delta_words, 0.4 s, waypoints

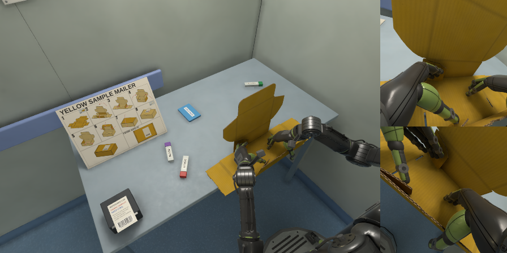R 373 877 593, 13 98 -17, -67 21 72, 96, tips 15 -9 122, 21 104 125, 4 107 125, -13 107 121, -28 104 102. L 245 849 575, 68 58 45, 56 -1 -83, 96, tips 14 11 123, 21 -105 125, 4 -105 125, -13 -106 122, -27 -101 104. Base. Camera 1687, -4 75 66, 100 5 0

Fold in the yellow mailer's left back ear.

R right 2 down 15 near 1 tipnear 2 tipright 1t500501500i500501500m501505500r500500500l500500500 L right 5 away 4 tipaway 0t501502499i501499500m500498500r500500500l500498498 B500500500
